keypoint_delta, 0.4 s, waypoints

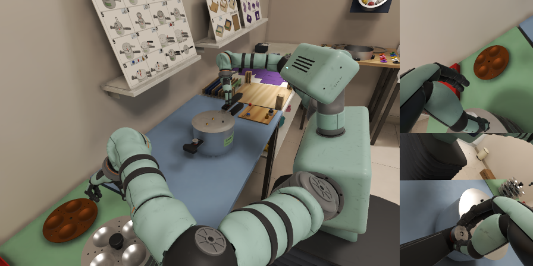R 110 515 1025, 0 100 0, -8 1 -100, 17, tips 8 23 104, 21 53 105, 6 54 105. L -261 468 409, 0 100 0, 100 0 -9, 59, tips 12 -4 104, 18 -75 105, 3 -76 105. Base. Camera 685, -3 56 83, 100 5 0

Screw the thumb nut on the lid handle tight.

R501499503504501478492500516t512526490i497486495m498485493 L500500501505499499496499499t500500500i500500500m500500500 B500500500
